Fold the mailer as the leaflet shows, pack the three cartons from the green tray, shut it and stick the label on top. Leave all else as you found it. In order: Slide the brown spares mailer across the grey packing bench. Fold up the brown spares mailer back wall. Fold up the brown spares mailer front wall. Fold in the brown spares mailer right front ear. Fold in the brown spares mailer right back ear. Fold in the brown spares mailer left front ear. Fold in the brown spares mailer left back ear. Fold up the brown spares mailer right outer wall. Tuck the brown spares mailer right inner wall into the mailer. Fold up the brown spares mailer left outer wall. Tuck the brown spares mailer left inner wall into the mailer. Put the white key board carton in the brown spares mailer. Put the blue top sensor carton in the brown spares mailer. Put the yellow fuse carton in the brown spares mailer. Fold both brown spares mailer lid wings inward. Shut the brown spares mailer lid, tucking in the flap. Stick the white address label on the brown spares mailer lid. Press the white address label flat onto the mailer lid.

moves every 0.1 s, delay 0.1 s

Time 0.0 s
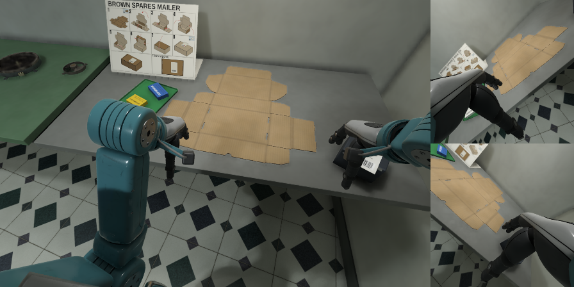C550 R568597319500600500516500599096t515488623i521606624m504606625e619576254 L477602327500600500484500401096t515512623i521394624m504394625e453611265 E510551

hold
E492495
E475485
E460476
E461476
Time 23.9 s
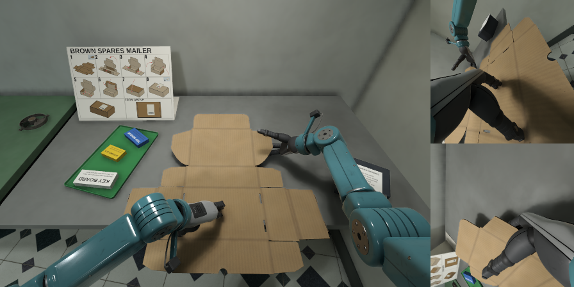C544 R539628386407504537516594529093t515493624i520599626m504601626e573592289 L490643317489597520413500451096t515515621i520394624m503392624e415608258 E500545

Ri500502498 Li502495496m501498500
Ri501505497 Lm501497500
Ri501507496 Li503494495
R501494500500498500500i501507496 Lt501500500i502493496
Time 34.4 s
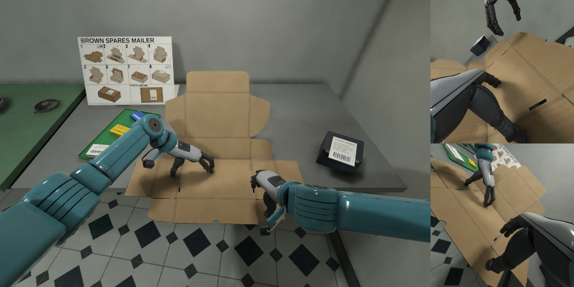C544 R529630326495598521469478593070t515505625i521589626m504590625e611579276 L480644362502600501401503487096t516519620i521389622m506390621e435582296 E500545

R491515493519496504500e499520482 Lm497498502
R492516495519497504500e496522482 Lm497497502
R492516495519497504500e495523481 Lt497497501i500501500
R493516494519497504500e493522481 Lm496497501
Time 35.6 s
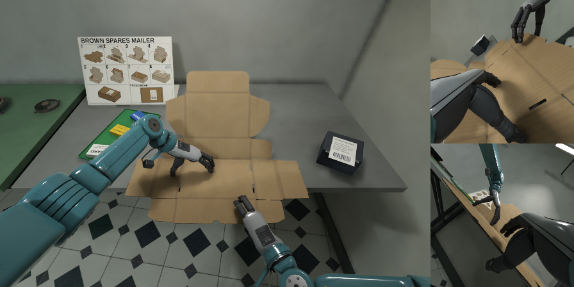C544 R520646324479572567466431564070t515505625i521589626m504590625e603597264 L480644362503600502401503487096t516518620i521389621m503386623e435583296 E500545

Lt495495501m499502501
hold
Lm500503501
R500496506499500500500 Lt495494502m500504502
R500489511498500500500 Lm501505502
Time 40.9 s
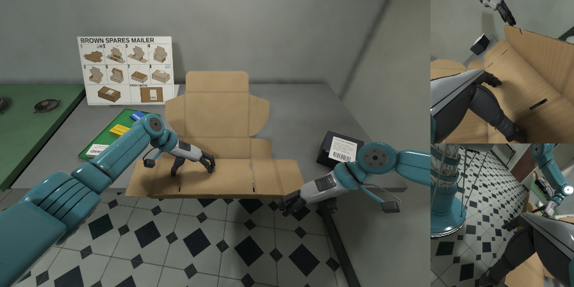C544 R562638324505600500400505500096t515483620i521607624m504611623e621557276 L480644362502600501401502486096t517518620i521393623m503385621e435582296 E500545

R498515528 Lt498491502i500502500
R496505534 Lt498492502i500501500m502506502
R492497538
R487491539 Lt498491503i500502501m501507503
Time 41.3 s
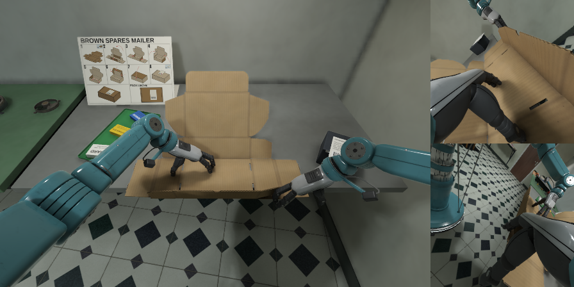C544 R560641336505600500400505500096t515483620i521607624m505611623e613562284 L480644362501600501401501486096t517518620i521392622m503385621e435582296 E500545

R479488538498500500500m499500500 Lt498489503i500504501
R472489535495500500500 Lt498488503m501508502
R465495527491500500500e453502532 Lt498489503
R460501518489500499500e448504528
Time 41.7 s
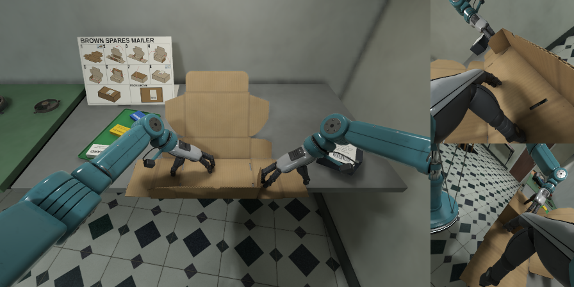C544 R549637349505600493400505499096t515483620i521607624m504611623e597563296 L480644362501600501401502486096t517518620i521393622m502385621e435582296 E500545

R462505506490500499500e457506519 Lt498488504m502508503
R468508493492501500500m499501500e476506508 Lt498486504i500505502
R478510484494501500500i500505497m500501500
R485510482496500500500i501506496
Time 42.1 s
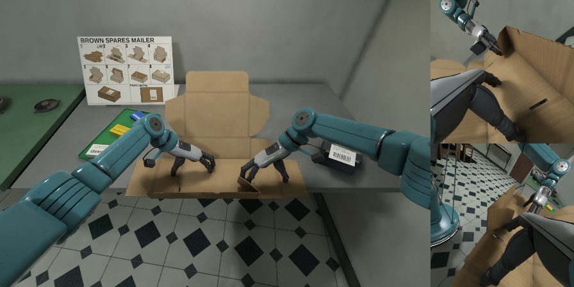C544 R536639347505598481400505499096t515483620i520606624m503612623e585565301 L480644362502600501401502486096t517518620i521393623m503385621e435582296 E500545

R493506490i501507495 Lt498488503i500503501
R500501501500500500500i501508494 Lt498490502i500502500m501507502
R510496513503500500500 Lt498492502i500501500
R520492521505500500500 Lm501506502
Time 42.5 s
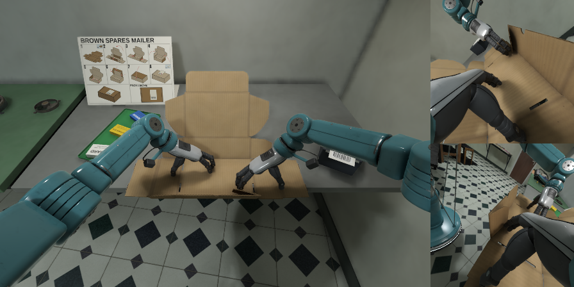C544 R536640346505598481400505499096t515483620i521613619m504612623e586565301 L480644362501600501401501486096t517517620i521393622m503385621e436582296 E500545

R527492518507500500500i501501499 Lt498491502
R531494508509500500500i501499501 Lt498489503i500503502m502508503
R532498499510500500500i500497503
R531501494510500500500e537492482 Li500504501
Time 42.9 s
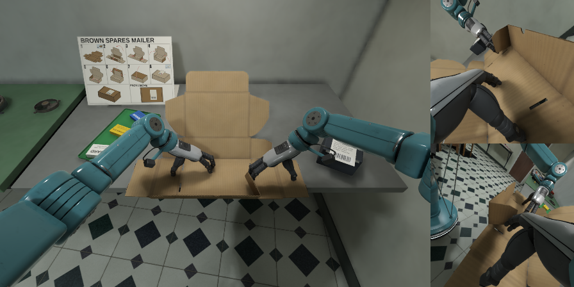C544 R548637350505600493400505499096t515482620i522614619m504612623e595563297 L480644362501600501401501486096t517517620i521393623m503385621e435582296 E500545

R522502495507500500500i499497502 Lt498490503i500503501
R510501498 Lt498493502i500501500m501506502
R502501500501500500500
Lt498494502i500499500
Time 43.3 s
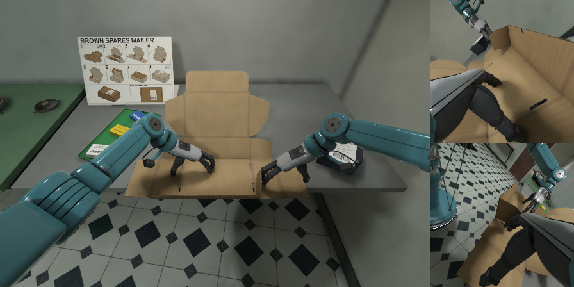C544 R553637349505600500400505500096t515482620i521611621m504612623e602561293 L480644362502600501401502486096t517518620i521393623m503385621e435582296 E500545

Lt498495502
hold
Lt498496501i500499499m502505502
L497514495m502504502
L496514492t498497501i500498499 B503499500
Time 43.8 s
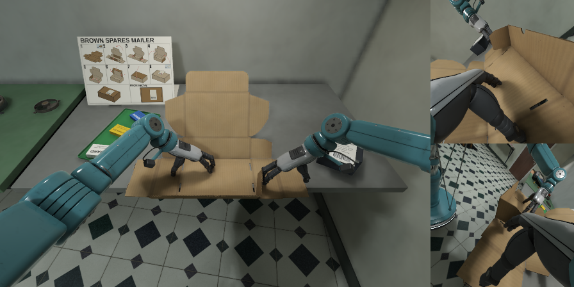C544 R554637349505600500400505500096t515482620i521611621m504612623e603561293 L480644362502600501401502486096t517518620i521393623m503386621e435582296 E500545

L496514489t498496502i500499500 B506499500
L496514487t499493502i500502501m502506502 B509499500
L496514484 B511499500
L495514482t499494502i500500499m502505502 B513498500
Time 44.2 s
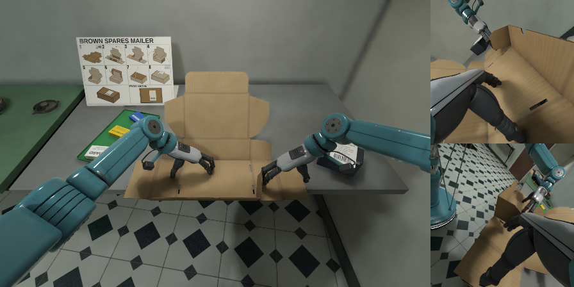C544 R553637349505600500400505500096t515482620i521611621m504612623e602561293 L480644360502600501401502486096t517518620i521392623m503386621e432585294 E500545

L495514481t499495502i500499500 B514498500
L495514481 B514498500
L495514481t498492502i500501501 B514499500
L496514481t498493502i500501500 B513499500
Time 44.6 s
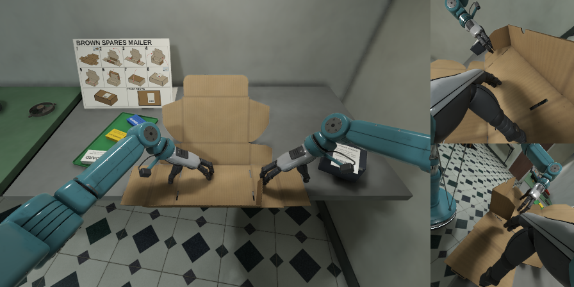C544 R553637349505600500400505500096t515482620i521611621m504612623e603561294 L479644353502600502401502486096t517518620i521392623m503386621e425591288 E500545

L496514483t498495502i500500499 B512499500
L496514485t498496502m501504502 B510499500
L496514488t498495501 B507499500
L496514491t498494502i500500501m501505502 B504499500
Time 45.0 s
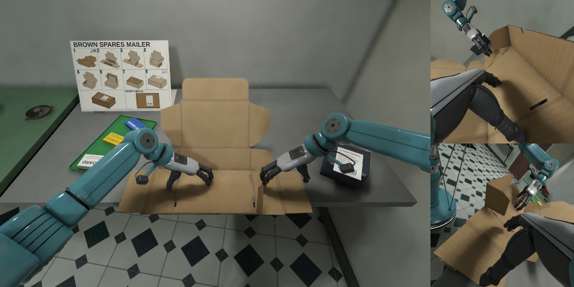C544 R553637349505600500400505500096t515482620i521611621m504612623e603561293 L478644348502600501401502486096t517518620i521392622m503386621e422593284 E500545

hold
Lt499491503i500502501
Lt499492502
Lt499494502i500500499
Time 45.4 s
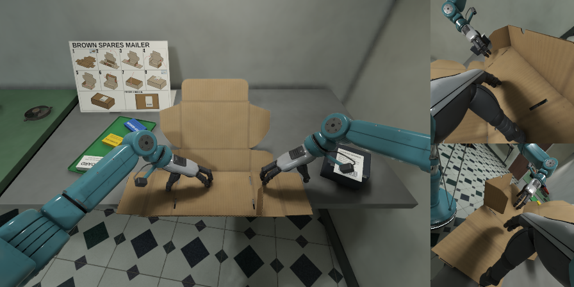C544 R553637349505600500400505500096t515482620i521611621m504612623e602561293 L478644347502600501401502486096t516518620i521392623m502386621e421593284 E500545

Lt499495502m502504502
Lm502505502
Lt499492502i500502501
Lt499491502m502506502
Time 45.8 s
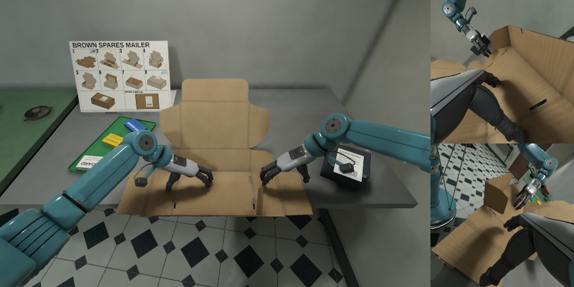C544 R553637349505600500400505500096t515482620i521611621m504612623e602561293 L478644348502600501401502486096t516518620i521392622m502386621e421593284 E500545

hold
Li500502501
L500501501500500500500t499489503i500504501
L500503501t499488504m502507503
L500507501m501506502
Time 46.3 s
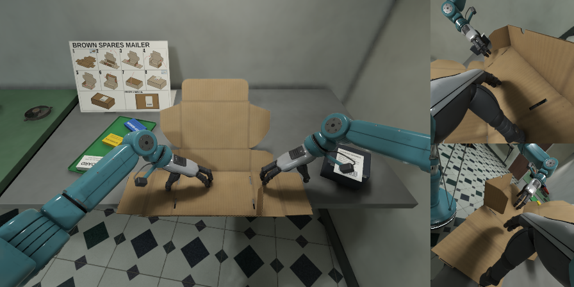C544 R553637349505600500400505500096t515482620i521611621m504612623e603561293 L478643348502600502401502486096t516515621i521394623m504389622e421593284 E500545

L500511499t499492503
L499514499t498493502i500499501m500502501
L499515498t498495501i500498500
L498515498t498496501i500497499m500500501
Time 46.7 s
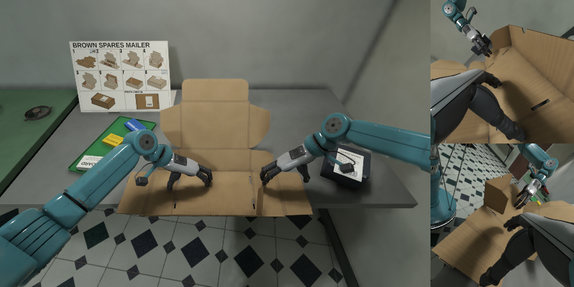C544 R554637349505600500400505500096t515482620i521611621m504612623e603561293 L479644349502600502401502486096t517516621i521395624m505391622e422593285 E500545

Lt498497500i500497498
Lt498498500i500496498m499499500
Lt498498500i500497499
R503501501500502499500 Lt498498500
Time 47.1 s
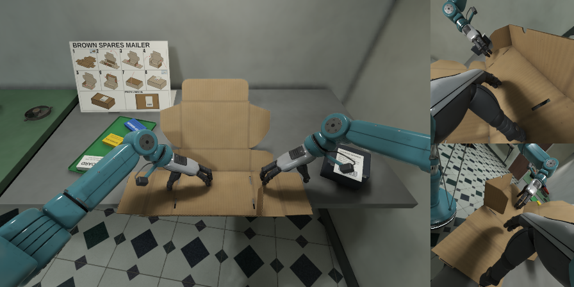C544 R553637349505600500400505500096t515482620i521611621m504612623e602561293 L479644349502600503401502486096t518517620i521392622m505391622e422593285 E500545

R517501500500507496500 Lt498495502i500501501m499500501
R531501500499513494500 Lt498493502i500503501
R535501503499517493500 Lt498491503i500504502m499501502
R530501510499518494500 Lt498492502i500502500m499500501
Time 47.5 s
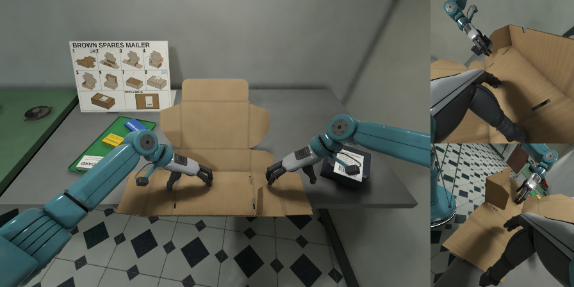C544 R562637349511599499401511513096t515482620i521611621m504612623e608559290 L479644349502600503401502486096t518517621i521392623m505391622e422593285 E500545

R517501524499518497500 Lt498494502i500501500m499500501
R506501536500518499500e482500515 Lt498496501i500499499m499499501
R499501542500518500500 Lt498497501i500498500
R496501542501518500500 Lt498498501
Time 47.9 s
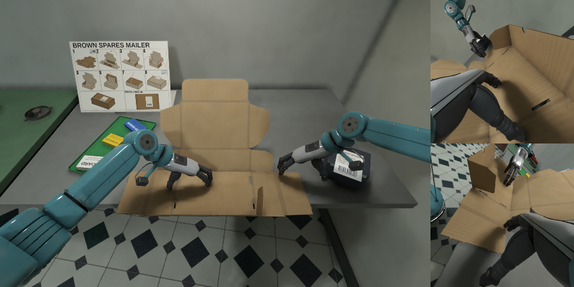C544 R568637359514599495409515538096t515482620i521611621m504612623e602559294 L479643349502600503401502486096t518517621i521393622m505391622e422593285 E500545

R489504537501517501500 Lt498498500i500498499
R482506529502513502500 Lt498498500
R479509512503504504500 Lt498498500m499498500
R480511496503495505500
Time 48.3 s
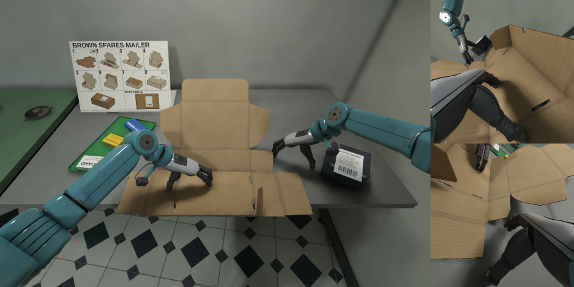C544 R563638372511599494418512556096t515483620i521611621m504612623e592563299 L479643348502600503401503486096t518518620i521391622m505391622e422593284 E500545

R488512483502490504500 Lt498496502i500501501m499499501
R495510477501488503500 Lt498492503i500504502m499500502
R497505472500484502500e519499489 Lt498489503i500505502m499501502
R495499471499480500500 Lt498491502i500503501m499500501
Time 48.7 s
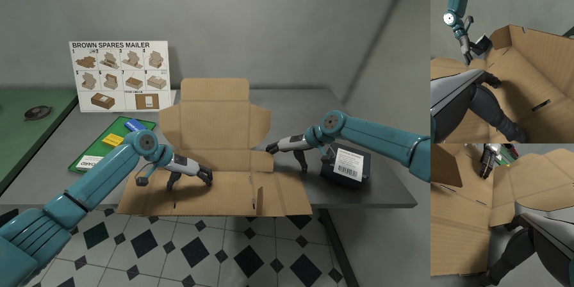C544 R558641365504600498411505545096t515483620i519612620m504612623e598564295 L479644349503600503401503486096t517518621i521393623m505392622e422593284 E500545

R489487479500478499500i503499501 Lt498494502i500500499m499499501
R481483484501477499500 Lt498496501i500498499
R475486488504477499500i502500501 Lt498497501m499499501
R471492491507480499500 Li500498500
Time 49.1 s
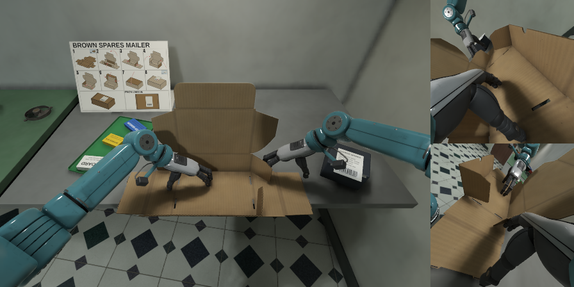C544 R553636356505600501401505516096t515483620i522610622m504612623e600561295 L479644349502600503401503486096t517517621i521393622m505391622e422593284 E500545

R465499494509487499500e496496504 Lt498498500
R461504497510495500500i499500500 Li500499499
R465509505509499500500 Lt498498500
R473512513507500500500i499500499 Lm499498500
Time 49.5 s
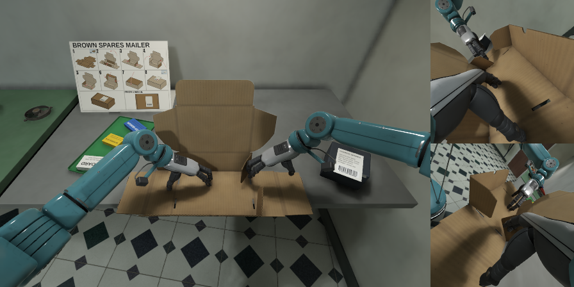C544 R539635354506599515400505501096t515483620i522611622m504611623e597561297 L479643349502600503401503486096t517518620i521391622m505391622e422593284 E500545

R482514517504500500500 Lt498496501i500500501
R489512515m500502499 Lt498492503i500503502m499500501
R497505506 Lt498488503i500506502m499502501
R505496496499500500500 Lt498490503i500505501m499501501
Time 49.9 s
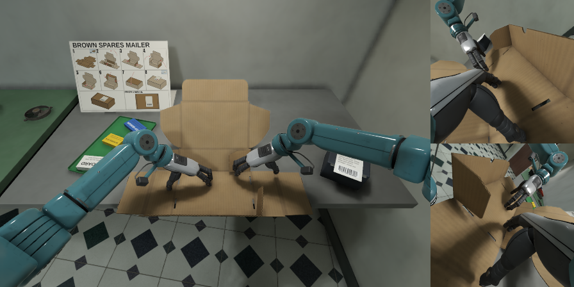C544 R532640359505598520400505501096t515483620i522611621m504611623e591564299 L479644348502600503401502486096t517517620i521392623m505391622e422593284 E500545

R516489488497500500500 Lt498492502i500501500m499500501
R524487485494500500500 Lt498495501i500499499
R530490491491500500500e516491493 Lt498496501i500498500m499500501
R532494500490500500500m500499500e505495498 Lt498497501
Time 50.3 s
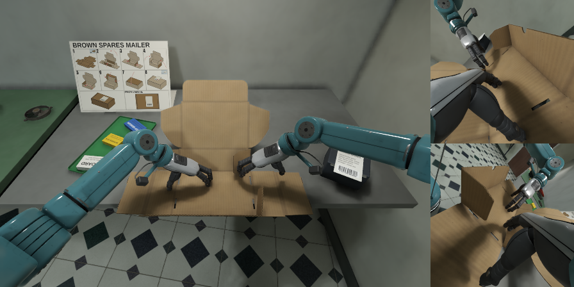C544 R539635354506599515400505501096t515483620i522611621m504613622e599561296 L479644349502600502401502486096t517516621i521393622m505390622e422593285 E500545

R531500507489500500500e495501503 Lt498496501
R527503508490500500500e489505506 Lt498497501
R515503506493500500500 Li500499499m499499501
R505501503 Lt498498500i500498499
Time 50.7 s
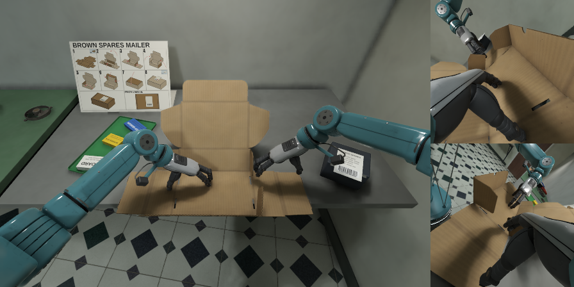C544 R550635355505600502400505500096t515482620i522611621m504612622e597561297 L479643349502600502401502486096t517517621i521392623m505391622e422593285 E500545

hold
Lt498498500
hold
Lt498497501i500501500
